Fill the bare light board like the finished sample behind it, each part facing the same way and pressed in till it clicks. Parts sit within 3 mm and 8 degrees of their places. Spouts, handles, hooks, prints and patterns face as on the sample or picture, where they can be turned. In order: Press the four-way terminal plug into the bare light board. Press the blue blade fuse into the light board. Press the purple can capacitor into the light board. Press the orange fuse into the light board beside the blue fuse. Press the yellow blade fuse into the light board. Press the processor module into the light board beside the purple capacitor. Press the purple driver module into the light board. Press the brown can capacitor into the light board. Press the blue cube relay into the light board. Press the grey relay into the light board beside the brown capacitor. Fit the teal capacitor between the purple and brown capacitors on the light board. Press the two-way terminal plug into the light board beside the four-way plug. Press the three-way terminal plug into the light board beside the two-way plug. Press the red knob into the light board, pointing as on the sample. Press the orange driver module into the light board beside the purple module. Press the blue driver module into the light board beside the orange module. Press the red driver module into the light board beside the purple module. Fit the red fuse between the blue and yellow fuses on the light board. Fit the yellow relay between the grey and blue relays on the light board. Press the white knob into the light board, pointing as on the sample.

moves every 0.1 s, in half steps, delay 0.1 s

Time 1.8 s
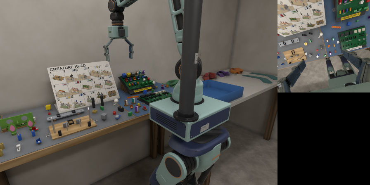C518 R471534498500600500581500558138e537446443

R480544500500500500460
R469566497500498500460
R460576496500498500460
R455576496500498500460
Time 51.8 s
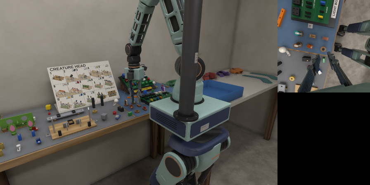C518 R489588479501600501589500455031e525448439

R388506433499458501500
R416524453499468501500e444526482
R445542475497480503500e439530492
R472544491e455524502
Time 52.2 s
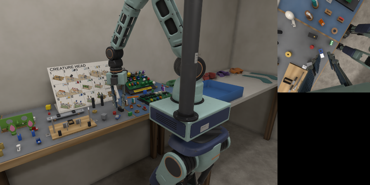C518 R469592466502600500598499481031e514453434

R490532498e473514509
R500516503
R501506501
R501502501500500500500
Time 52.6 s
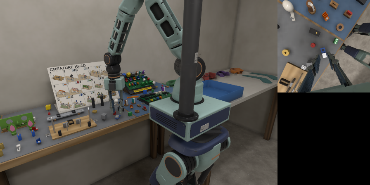C518 R466598466500600499598500483031e507456434

R500500500
hold
hold
R500504500
R501512499500498500500
